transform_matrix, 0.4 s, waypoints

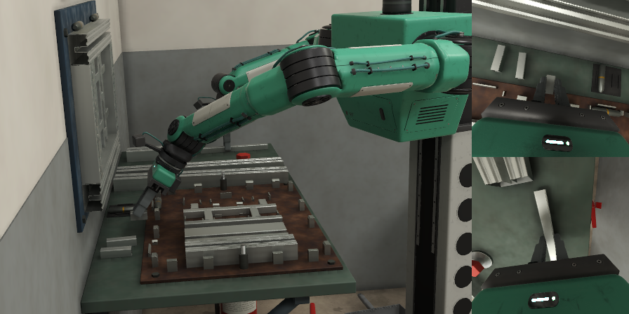R 266 -635 13, 0 0 -100, -29 -96 0, 18. L 735 -35 50, 56 -17 -81, -28 -96 0, 18. Base. Camera 1104 1435 563, -37 -89 -26, -92 40 -4
right matrix: 0.957 -0.291 -0.003 0.266 -0.291 -0.957 0.002 -0.635 -0.003 -0.001 -1.000 0.013; gripper: 0.018
left matrix: 0.778 -0.285 0.560 0.735 -0.230 -0.959 -0.167 -0.035 0.584 0.001 -0.812 0.050; gripper: 0.018
base: 0.000 0.000 0.000

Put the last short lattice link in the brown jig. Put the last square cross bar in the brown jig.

right matrix: 0.957 -0.291 -0.002 0.266 -0.291 -0.957 0.000 -0.635 -0.002 0.000 -1.000 0.013; gripper: 0.009
left matrix: 0.790 0.226 0.570 0.660 0.184 -0.974 0.131 -0.042 0.585 0.001 -0.811 0.059; gripper: 0.010
